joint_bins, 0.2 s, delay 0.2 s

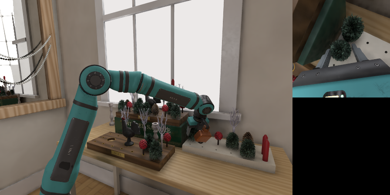R joints 36 16 94 32 68 87, 744 -355 84, 35 35 -87, 71 -71 0, 65. Camera -162 -694 445, 78 60 -15, 61 -79 -2

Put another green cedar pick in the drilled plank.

128 128 128 128 128 128 121
